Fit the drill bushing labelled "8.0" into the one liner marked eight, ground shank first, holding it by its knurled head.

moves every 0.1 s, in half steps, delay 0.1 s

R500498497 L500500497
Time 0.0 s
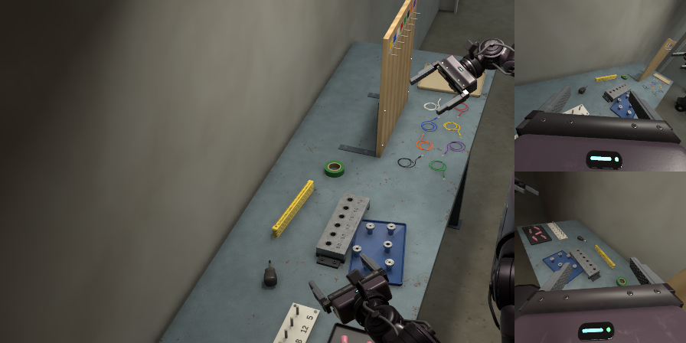C538 R599758642413535466455473585110e694696601 L527767497468527591590479537110e599794406

R496510495500502497500
R491526492499506496500
R481546487498512491500
R473568483496516485500
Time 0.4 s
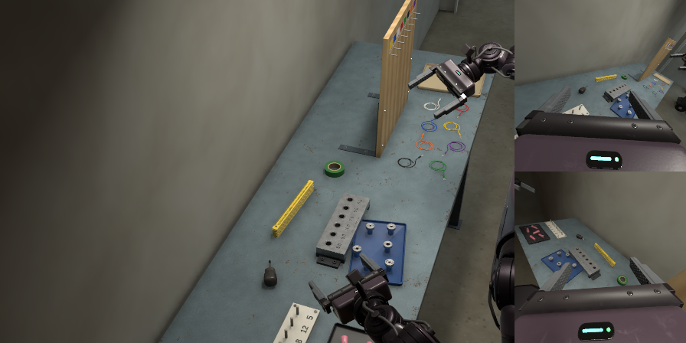C538 R598763642413537468458475587110e693696602 L527767497468527591590479537110e599794406

R467582478494520484500
R461592475495524481496
R459592466495524481500 L503498497
R458586455495524481489
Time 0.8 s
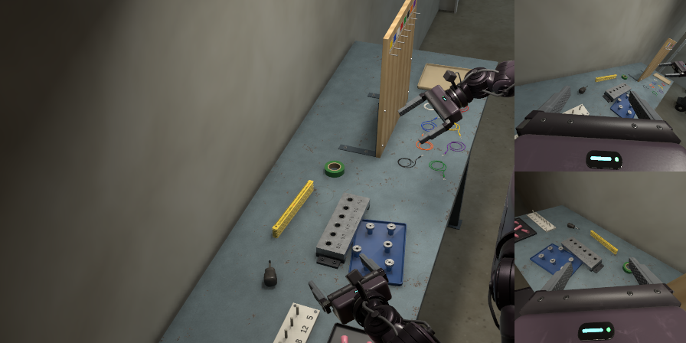C538 R589782637414548480469484594106e687694606 L527767497468527591590479537110e599794406

R456576443495524478500
R454564432495524478489
R454548422495524481500
R456536415495524481489
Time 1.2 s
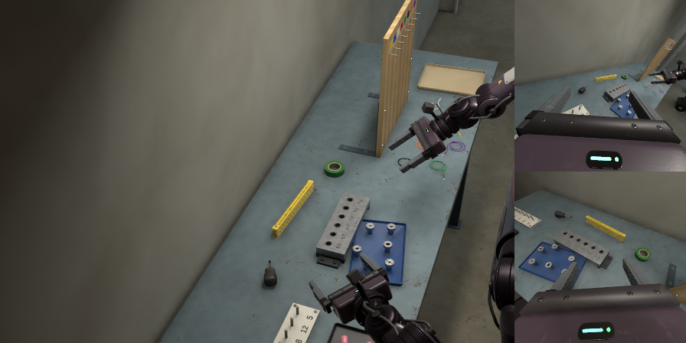C538 R579798624420560493485492599084e682698611 L527767497468527591590479537110e599794406

R459522409494524479500
R463512404495522478489
R468504417496520483500
R479502442498514488500
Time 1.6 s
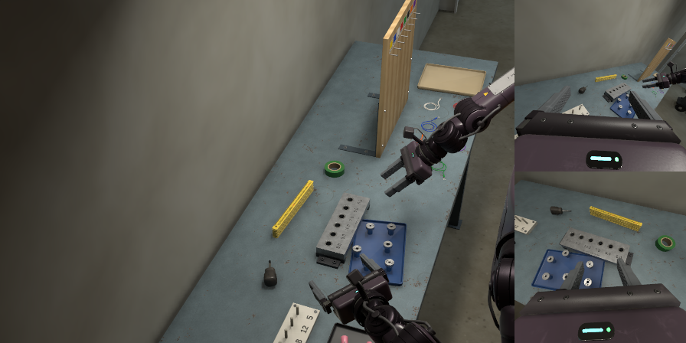C538 R569803603430571503501497600062e679708618 L527767497468527591590479537110e599794406

R484504459498510491500
R487502462498510491500
R487504462498512491488
R484508459497512490500e443684490
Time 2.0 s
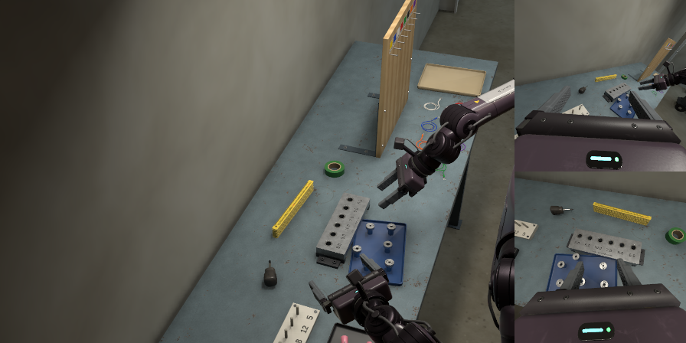C538 R565804594435576508511498599055e677733624 L527767497469527591590479537110e599794406

R479514450495512488500e405648485
R474516443497512487500e378604486
R473522448497512487496e375562486
R472530453498514488500e384512497
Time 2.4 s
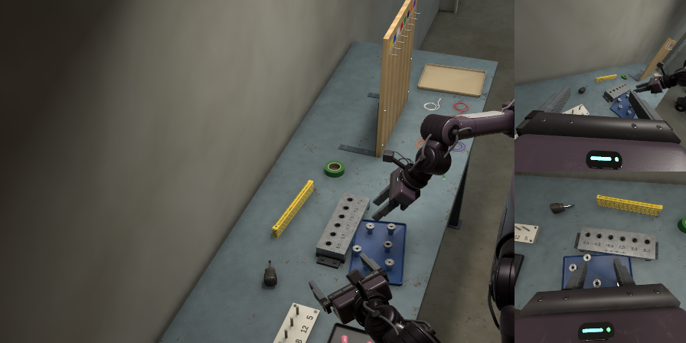C538 R560807583443581511520501598046e659765621 L527767497468527591590479538110e599794406

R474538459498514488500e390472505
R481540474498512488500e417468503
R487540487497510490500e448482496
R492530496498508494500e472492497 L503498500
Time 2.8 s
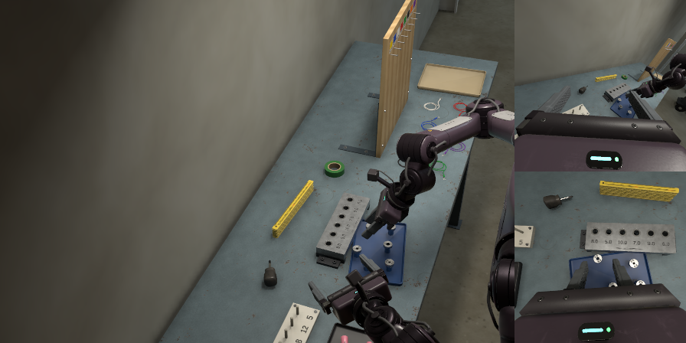C538 R554817576452586516530500595046e634763621 L527767497468527591590479537110e599794406

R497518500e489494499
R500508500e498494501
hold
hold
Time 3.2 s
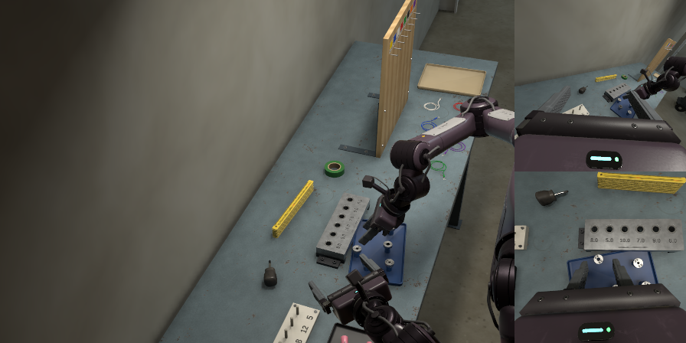C538 R553819576453587516532500595046e633761621 L527767497469527591590479537110e599794406

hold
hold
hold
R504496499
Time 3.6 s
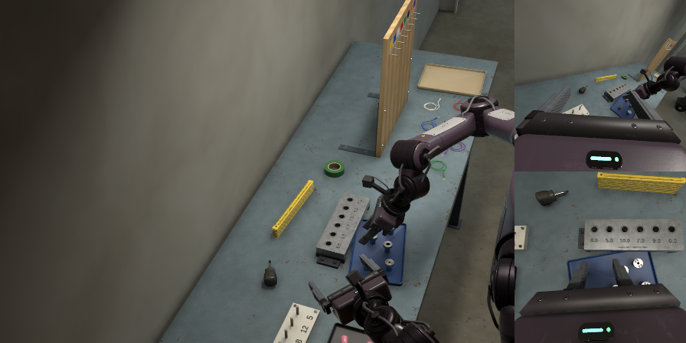C538 R553819576453587516532500595046e633761621 L527767497469527591590479537110e599794406

hold
hold
R504500502500506500500
R507500505500512500500e486494499
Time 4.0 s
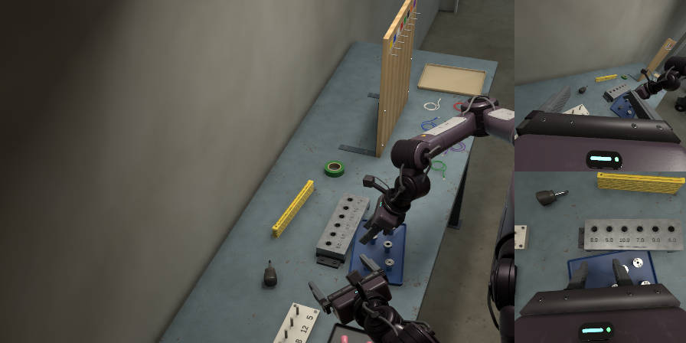C538 R553819576453587516533500595046e633761621 L527767497469527591590479537110e599794406

R508500506500518500500e476480502
R512502508499524498500e464460504
R515504511499530498500e453436505
R516504513500532500500e447424502
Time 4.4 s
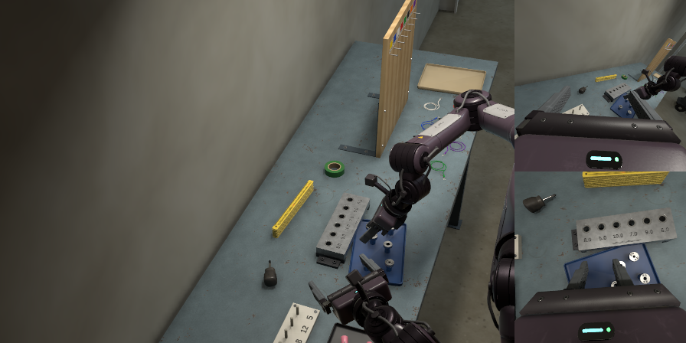C538 R555820578457587524550500587046e625752622 L527767497468527591590479537110e599794406

R515502516500534500500e447424495
R517502514500534500500e446430485
R517504514502534499500e447438479
R517504514502532499500e457448479 Le497500500
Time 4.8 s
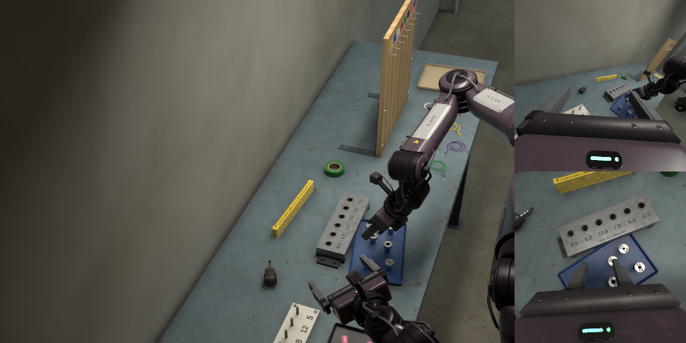C538 R558821581464587533568500573046e617740620 L527767497468527591590479537110e599794406

R517504514500526500500e470462483
R516502513499520498500e480472488
R513500510e491478495
R512502508500504500500e499486498
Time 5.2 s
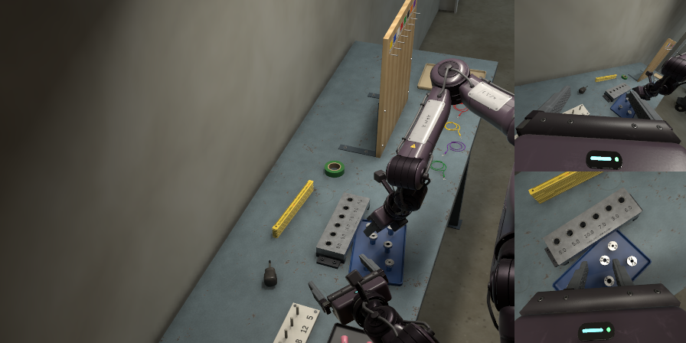C538 R561821584471587539580500560046e610731616 L526767497469527591590479537110e599794406

R509502505e503486500
R508502504e499488498
Re497484497
hold
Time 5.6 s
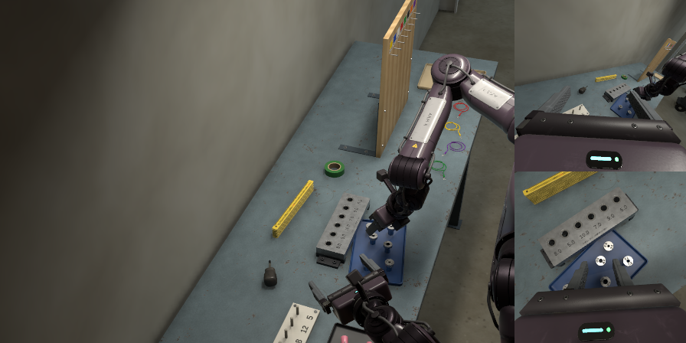C538 R563822585471587540581500559046e610728616 L527767497469527591590479537110e599794406

hold
hold
hold
R498516507e493496495
R493532514e495502497
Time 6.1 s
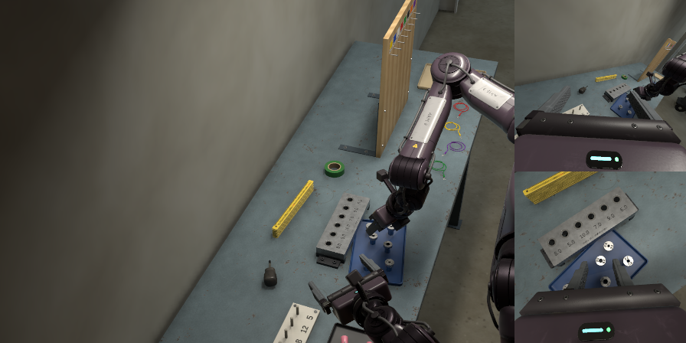C538 R562823585471587539581500559046e609726615 L527767497469527591590479537110e599794406

R491534515e498516501
R493532511e498518501
R498524507
R501512502501498502500
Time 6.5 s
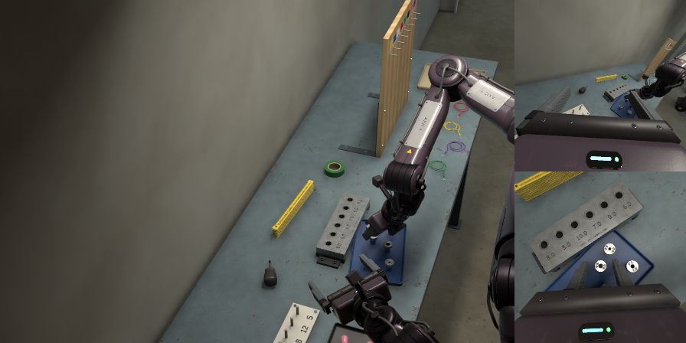C538 R560830588471587540581500559046e608728615 L526767497469527591590479537110e599794406

R503504500
hold
hold
R501498502500500500466
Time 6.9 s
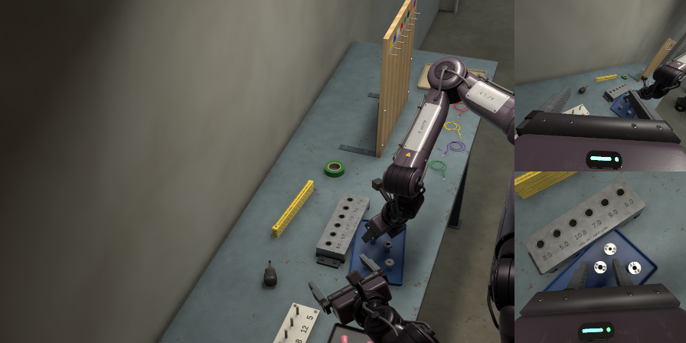C538 R560831588470587540580500560046e608729615 L527767497469527591590479537110e600794406

hold
hold
hold
hold
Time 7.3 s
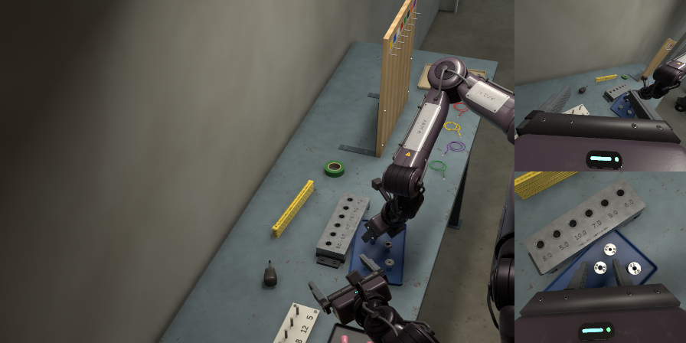C538 R560831588471587540580500560043e608729615 L527767497469527591590479537110e600794406

hold
hold
hold
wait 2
R502486499
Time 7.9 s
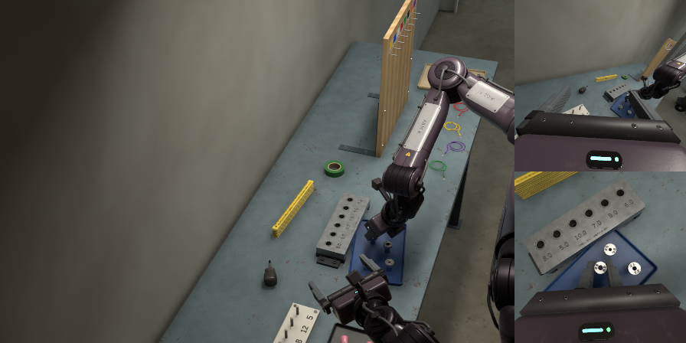C538 R560831588471587540580500560023e608729615 L527767497469527591590479537110e600794406

R502472499
R496456498500496500500
R486446493500490500500
R463448486500484500500
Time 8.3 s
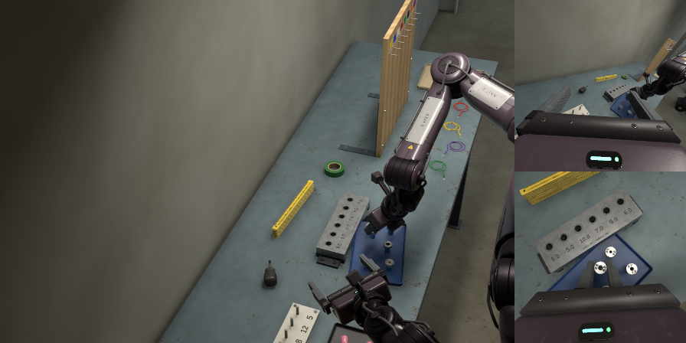C538 R559824588470587539579500562023e610726616 L527767497469527591590479537110e600794406

R439456480500480500500
R426476476500478500500e476484481
R423496472498480501500
R434508476498484501500
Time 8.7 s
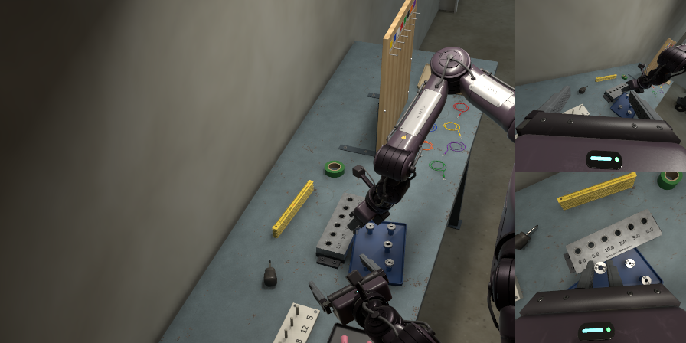C538 R543817582464587533567500574023e606721612 L526767497468527591590479537110e599794406

R448512481498486501500
R463512486
R478510492501498502500
R488508495
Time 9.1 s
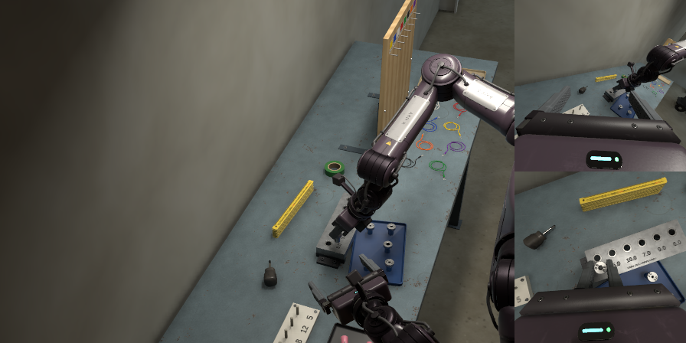C538 R534820579462587531563500578023e602723610 L526767497469527591590479537110e599794406

R495504497
hold
R501498502
hold
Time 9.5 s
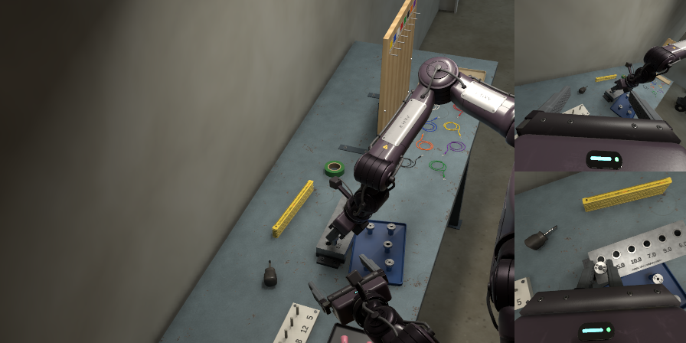C538 R533821579461587531562500578023e600724608 L526767497469527591590479537110e599794406

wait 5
R504500502
hold
hold
hold
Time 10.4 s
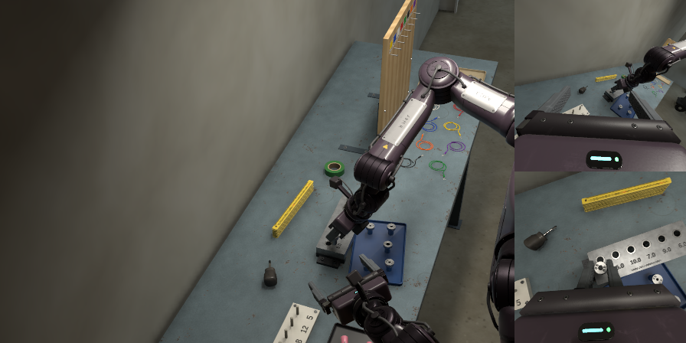C538 R533821579461587531562500578023e600724608 L526767497469527591590479537110e599794406

R495498504
R489500509
R488502510
R490502510
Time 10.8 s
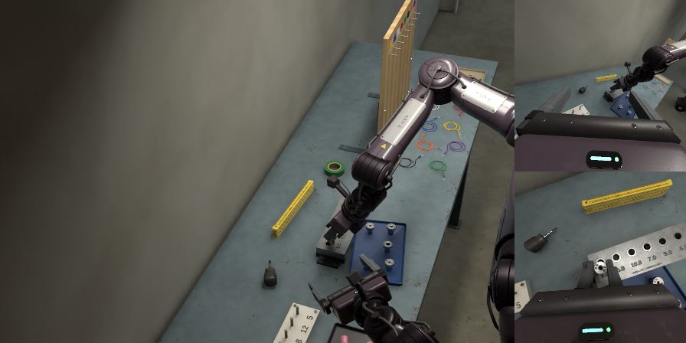C538 R530821581462587531562500578023e600725608 L526767497469527591590479537110e599794406

R494502508
R497504505
R501504502
R503504500
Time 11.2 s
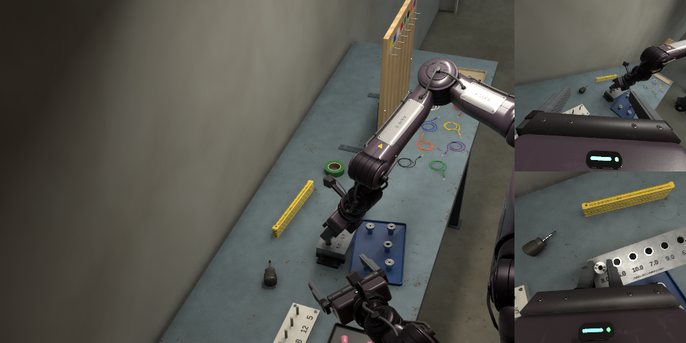C538 R529822582462587531562500578023e600725608 L526767497469527591590479537110e599794406

R503504500
R503504500
R503506500
R501506502
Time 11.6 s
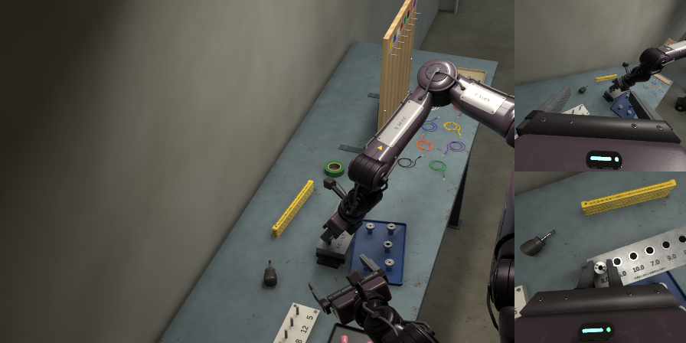C538 R529824582461587531562500578023e600726608 L526767497469527591590479537110e599794406

R503504500
hold
hold
R502506499
R502512499
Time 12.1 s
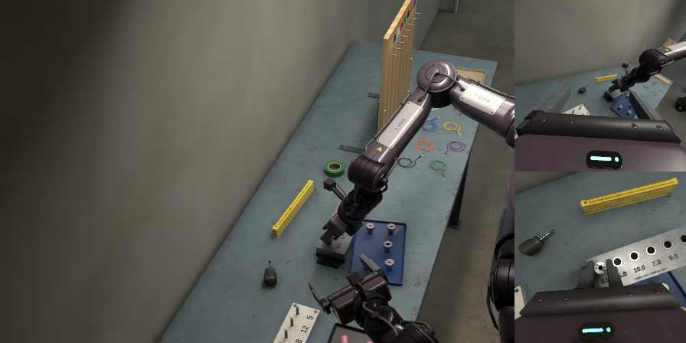C538 R529825582461587531562500578023e599727608 L526767497469527591590479537110e599794406

R503514500
R503512500
R503510500
R502506499
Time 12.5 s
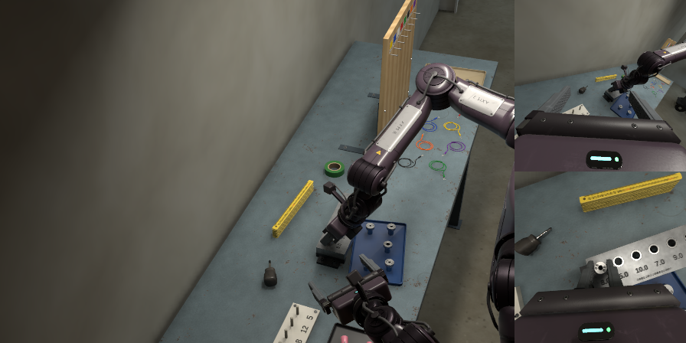C538 R529828582461587531562500578023e599728608 L526767497469527591590479537110e599794406

hold
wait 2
R503502500500500500510
R503500500500500500519
hold
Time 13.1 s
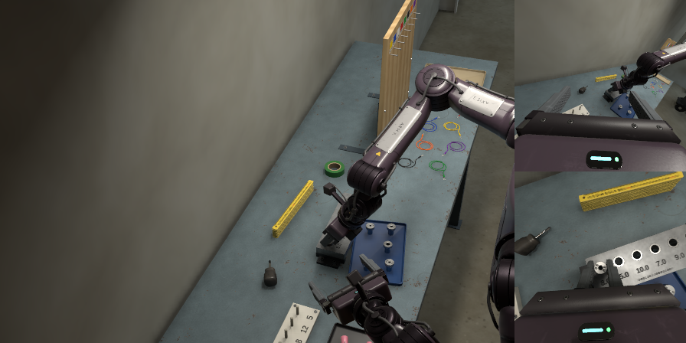C538 R529828582461587531563500578023e599729607 L527767497468527591590479537110e599794406

hold
hold
hold
hold
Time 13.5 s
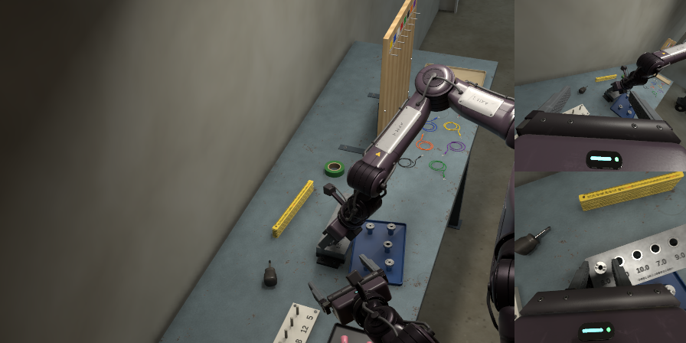C538 R529829582462587531562500578042e599729607 L526767497468527591590479537110e599794406

R502496499
R502488499
R504478499e503484500
R509464498e508476504
R515452493503500503517e508474504
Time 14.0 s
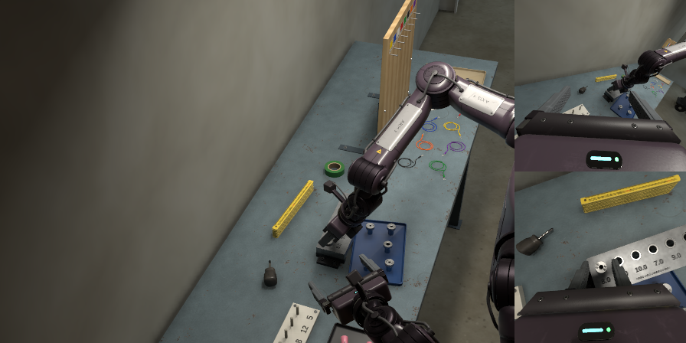C538 R529825581461587531562500578042e599727608 L526767497469527591590479537110e599794406

R524444483505500506500e506474501
R534440475506500508529e507468499
R535446474506500508500e499472493
R532456476505500506527e496464485
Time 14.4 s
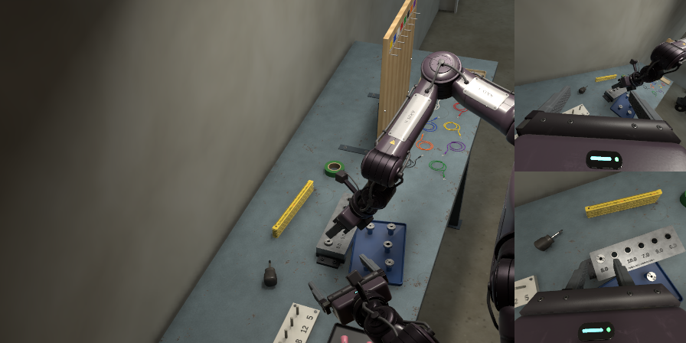C538 R535813577457584534562500578056e601721608 L527767497469527591590479537110e600794406

R523468481504500505500e493464482
R517480489503500503500e494476487
R509490495e496488493
hold
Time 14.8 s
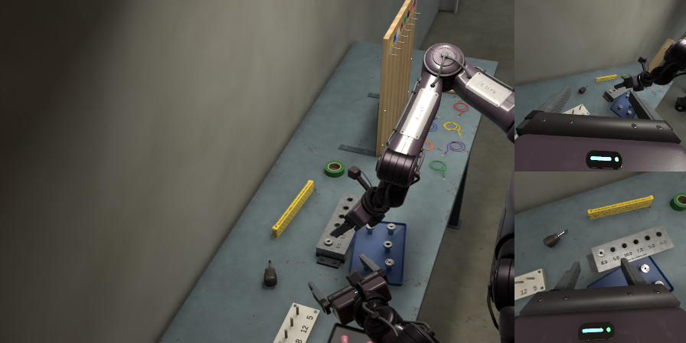C538 R539807573454581536562500578076e600714605 L526767497469527591590479537110e599794406

hold
hold
hold
hold
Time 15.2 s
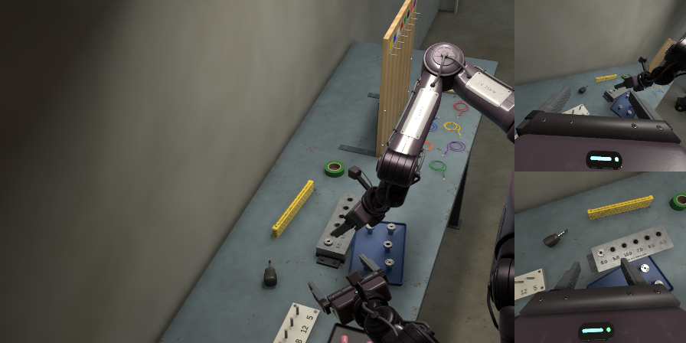C538 R539807573454581536562500578076e600713605 L526767497469527591590479537110e600794406

hold
hold
hold
hold
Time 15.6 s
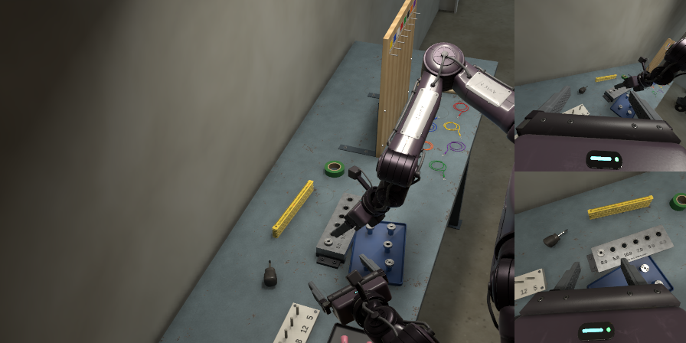C538 R539807573454581536562500578076e600713605 L526767497469527591590479537110e600794406

done
